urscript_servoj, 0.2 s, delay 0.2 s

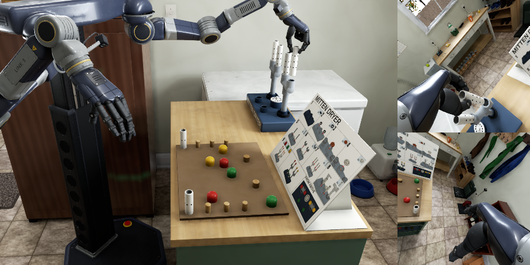R joints 70 79 -47 103 71 -100 19, 464 -361 370, 0 0 -100, 100 0 0, 96, tips 15 -12 123, 21 106 124, 4 106 125, -13 107 122, -28 104 102. L joints 52 87 -41 44 52 -82 -4, 615 545 362, 0 0 -100, -96 -27 0, 17, tips 16 -30 125, 24 -62 125, 6 -62 125, -10 -43 56, -22 -42 51. Torso joints 701. Base. Camera 1016 -884 756, -45 75 -48, 86 52 1
servoj([1.2298, 1.3713, -0.8206, 1.7923, 1.2335, -1.7384, 0.3282]) # right
rq_move(0) # right
set_thumb([0.015, -0.012, 0.123]) # right
set_index([0.021, 0.106, 0.124]) # right
set_middle([0.004, 0.106, 0.125]) # right
set_ring([-0.013, 0.107, 0.122]) # right
set_little([-0.028, 0.104, 0.102]) # right
servoj([0.9077, 1.5240, -0.7208, 0.7682, 0.9039, -1.4339, -0.0699]) # left
rq_move(209) # left
set_thumb([0.016, -0.030, 0.125]) # left
set_index([0.024, -0.062, 0.125]) # left
set_middle([0.006, -0.062, 0.125]) # left
set_ring([-0.010, -0.043, 0.056]) # left
set_little([-0.022, -0.042, 0.051]) # left
set_torso([0.701])
set_base([0.000, 0.000, 0.0000])

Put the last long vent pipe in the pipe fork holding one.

servoj([0.9079, 1.5161, -0.7218, 0.7612, 0.8978, -1.4232, -0.0716]) # left
rq_move(248) # left
set_thumb([0.016, -0.045, 0.121]) # left
set_index([0.023, -0.056, 0.123]) # left
set_middle([0.006, -0.055, 0.122]) # left
set_little([-0.021, -0.041, 0.051]) # left
set_base([0.000, 0.000, 0.0003])
